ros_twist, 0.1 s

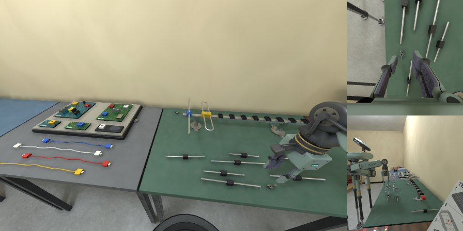R 522 -282 98, 0 2 -100, 97 24 1, 37. Base. Camera 240 21 500, 77 19 -61, 24 -97 0

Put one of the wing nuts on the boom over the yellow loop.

twist: {linear: {x: -0.039, y: -0.034, z: -0.109}, angular: {x: -0.04, y: -0.04, z: 0.20}}
gripper: {position: 0.037}
cmd_vel: {linear: {x: 0.000, y: 0.000}, angular: {z: 0.00}}
